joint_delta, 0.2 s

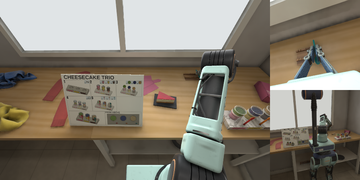R joints 22 68 -25 63 89 39 87, 753 -362 908, 71 0 -70, -1 -100 -1, 7. Torso joints 399. Base. Camera 0 135 1534, 67 0 -74, 0 -100 0

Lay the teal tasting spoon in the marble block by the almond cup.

R483468468510479524497498 B500500500
